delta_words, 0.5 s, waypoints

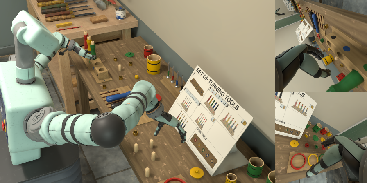R 112 880 957, 0 100 0, 97 0 -26, 81, tips 13 -10 103, 18 89 104, 3 90 105. L -262 1020 1790, 68 47 56, -60 -7 80, 42, tips 13 -12 104, 20 -66 105, 5 -67 106. Base. Camera 1146, 0 58 81, 100 0 0

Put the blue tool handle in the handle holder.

R right 0 tipaway 0t500500500 L right 104 up 8 near 127 tipnear 18 cw 4 tipleft 28 close 1t500500500i500500500m500500500 B500500500
